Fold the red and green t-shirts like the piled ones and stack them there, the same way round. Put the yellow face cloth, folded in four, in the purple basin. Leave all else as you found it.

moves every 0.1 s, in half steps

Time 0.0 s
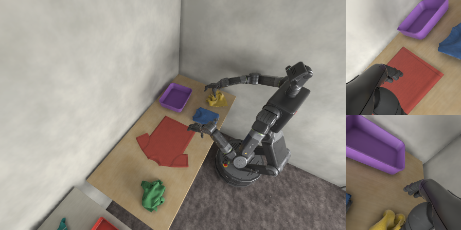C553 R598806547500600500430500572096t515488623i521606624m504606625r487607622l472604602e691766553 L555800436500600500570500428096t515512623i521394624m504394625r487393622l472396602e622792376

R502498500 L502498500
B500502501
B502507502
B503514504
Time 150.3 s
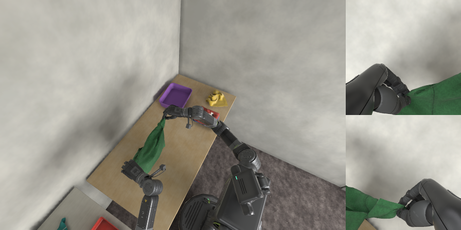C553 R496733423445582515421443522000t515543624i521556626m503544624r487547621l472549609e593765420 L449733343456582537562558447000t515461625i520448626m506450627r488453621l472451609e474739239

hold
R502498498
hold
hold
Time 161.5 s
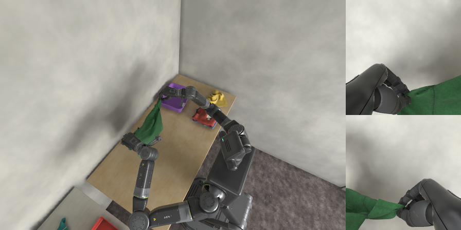C553 R487733464445582515421443522000t515543624i521556626m503544624r487547621l472549609e586765461 L441732383456582537562558447000t515461625i520448626m506450627r488453621l472451609e469739280

R462500512 L454496502502500502500
R462500512502502502500 L454496502
R464498512 L458494502
R466500510500502502500 L460494500
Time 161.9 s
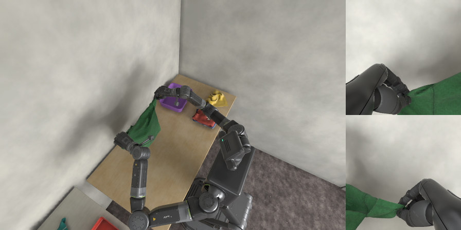C553 R479733467444582516422442523000t515543624i521556626m503544624r487547621l472549609e580764459 L431732384455581537562558447000t515461625i520448626m506450627r488453621l472451609e468739280

R466498512500502504500 L458494500502500502500
R464500512 L458494502
R464500512502502502500 L458496502502500502500
R464500510 L456494502
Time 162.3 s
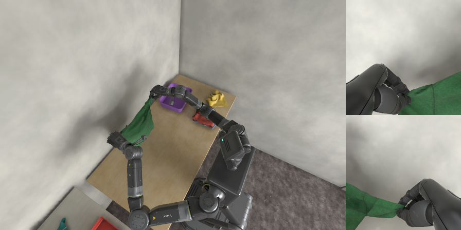C553 R471734470444581517423441523000t515543624i521556626m503544624r487547621l472549609e575763458 L421731385455580538561559448000t515461625i520448626m506450627r488453621l472451609e468739282

R464500512500502502500 L456496502e498492508
R464500512500502504500 L458494502502500502500
R466500512 L460494502
R466498510502502502500 L458494502502500502500
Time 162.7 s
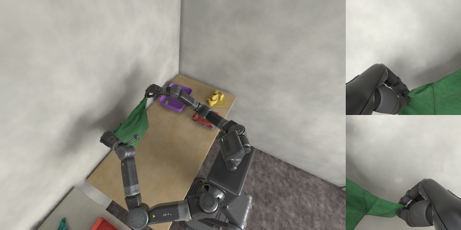C553 R462735473443580518424440524000t515543624i521556626m503544624r487547621l472549609e569761456 L411731386454580539561560448000t515461625i520448626m506450627r488453621l472451609e468738284

R466498512502502502500 L458494502
R464500512 L458494502502500502500
R464500512500502502500 L458494502
R468500510 L460496502502500502500
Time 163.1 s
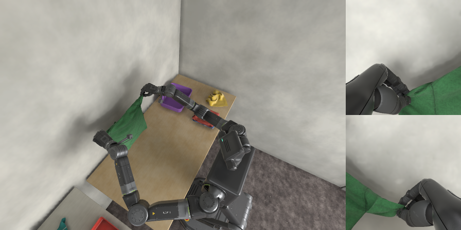C553 R454735476442580519424439525000t515543624i521556626m503544624r487547621l472549609e563759453 L402730387454579540560561449000t515461625i520448626m506450627r488453621l472451609e468737287

R482498506502502502500 L478496500
L494496498
R504498500
hold
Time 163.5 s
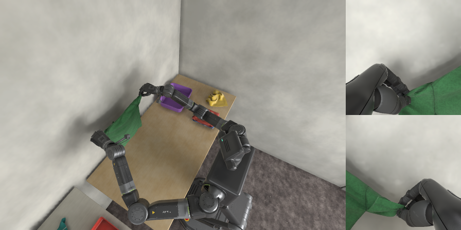C553 R452735477442579520425439525000t515543624i521556626m503544624r487547621l472549609e561758452 L400730387453579540560562449000t515461625i520448626m506450627r488453621l472451609e467737289

hold
hold
hold
hold
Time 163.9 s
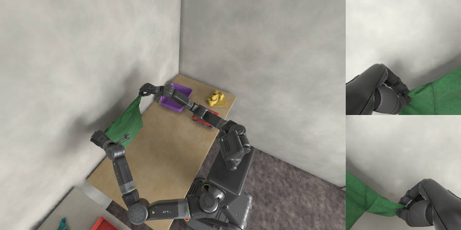C553 R452735477442579520425439525000t515543624i521556626m503544624r487547621l472549609e561758452 L399730387453579540560562449000t515461625i520448626m506450627r488453621l472451609e467737289

hold
hold
hold
hold
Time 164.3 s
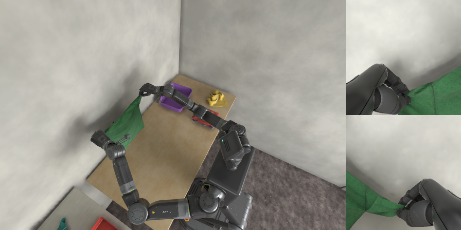C553 R452735477442579520425439525000t515543624i521556626m503544624r487547621l472549609e561758452 L400730387453579540560562449000t515461625i520448626m506450627r488453621l472451609e467737289

hold
hold
hold
hold
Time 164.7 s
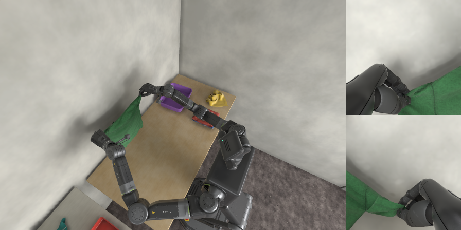C553 R452735477442579520425439525000t515543624i521556626m503544624r487547621l472549609e561758452 L399730387453579540560562449000t515461625i520448626m506450627r488453621l472451609e467737289

hold
hold
hold
hold
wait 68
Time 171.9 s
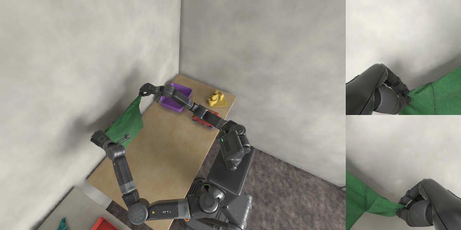C553 R452735477442579520425439525000t515543624i521556626m503544624r487547621l472549609e561758452 L399730387453579540560562449000t515461625i520448626m506450627r488453621l472451609e467737289

R504524502498500500500 L502524496498500500500
R506552506498500498500 L500552494498500498500
R506566508 L498566494496500496500
R506562504498500498500 L500562494e504524490
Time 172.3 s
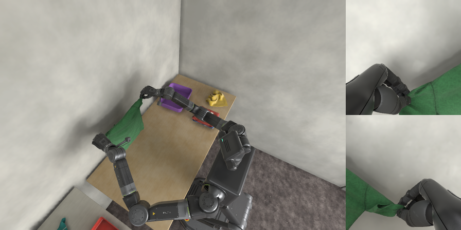C553 R453744478443580519424440525000t515544624i521556626m503544624r487547621l472549609e564763452 L399740386455580539561560448000t515461625i520448626m506450627r488453621l472451609e468741287

R514562496498500496500 L510560490496500496500e506522482
R522554488498500494500 L520556486496500496500e506522480
R534548480498500494500 L534550480496500496500
R544540476498500496500 L544542476496500496500
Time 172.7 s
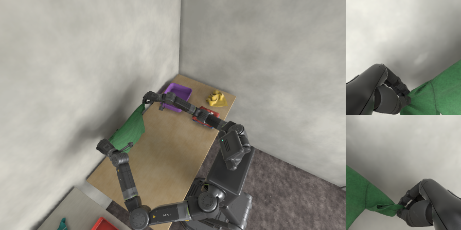C553 R457757476446582518422443526000t515543624i521556626m503544624r487547621l472549609e570770451 L403752384457582537562557446000t515461625i520448626m506450627r488453621l472451609e469746282

R548538474498500496500 L548536472
R548536472498500496500 L550534474498502496500
R548538472498500494500 L550538472496502496500
R548538472 L548538474496500496500
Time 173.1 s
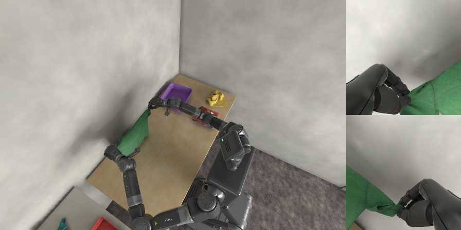C553 R467766470448584517421446527000t515543624i521556626m503544624r487547621l472549609e579778451 L413761378459584535563554445000t515461625i520448626m506450627r488453621l472451609e472751273

R546538474498500496500 L546538474
R544540474498500496500 L546540474498500496500
R544538476498500494500 L546540474496500496500
R544538476 L546540474496500496500e514506466
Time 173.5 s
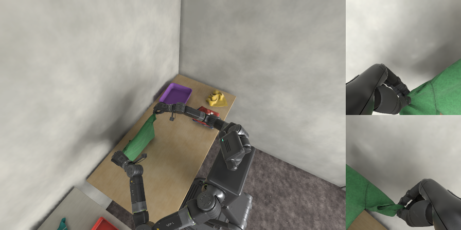C553 R477775464451586516419449528000t515543624i521556626m503544624r487547621l472549609e589784450 L422770372461586533565551444000t515461625i520448626m506450627r488453621l472451609e475755266

R544538476500500496500 L546540474498500496500
R544538474498500496500 L546540474498500496500
R544536474498500496500 L546538474
R544538476498500496500 L546540474496500496500
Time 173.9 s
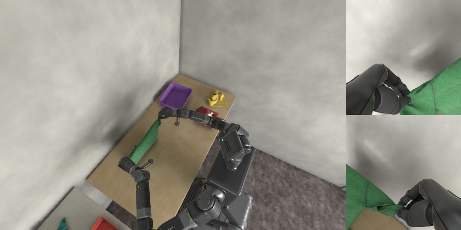C553 R486783458453587515418451529000t515543624i521556626m503544624r487547621l472549609e599788448 L432779366462587532566549443000t515461625i520448626m506450627r488453621l472451609e479757259

R544538476 L546540474
R544538476500500496500 L546540474496502498500
R544536476498500494500 L548540474498502496500
R544536476e548504492 L546540474498500496500
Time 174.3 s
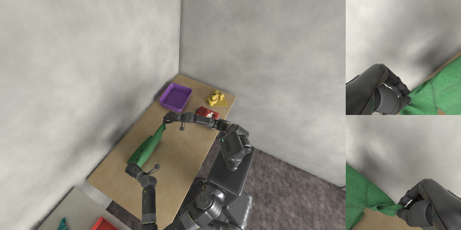C553 R495792453456589515416454529000t515543624i521556626m503544624r487547621l472549609e609792445 L442788360465589530567546442000t515461625i520448626m506450627r488453621l472451609e484759252

R542538474498500496500 L546540474496500496500
R542538474 L546540474
R542538476498498496500 L546542476496500496500
R542538478498500494500 L544542474496500496500
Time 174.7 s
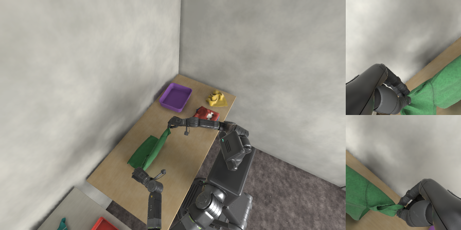C553 R504800447458590513415456529000t515543624i521556626m503544624r487547621l472549609e619793442 L452797354467590528568543441000t515461625i520448626m506450627r488453621l472451609e488761247

R542538478498500494500 L544542474496500496500e518500480
R542538476 L544542476498500496500e516498480
R540538476500500496500 L544540476498500496500
R540540476498500494500 L546542476496500496500
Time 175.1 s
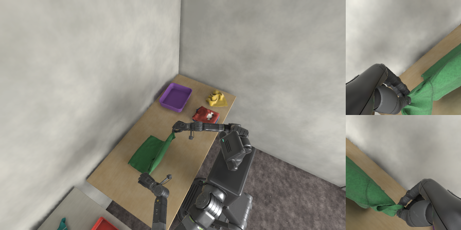C553 R513809442461591513414459529000t515544624i521556626m503544624r487547621l472549609e629794437 L461806349469591527569540440000t515461625i520448626m506450627r488453621l472451609e492761243

R540536478498500494500 L544542474496500496500
R542538478498500494500 L544542474496500496500
R540538476498500496500 L544540476496500496500
R540538476498500496500 L544540476496500496500
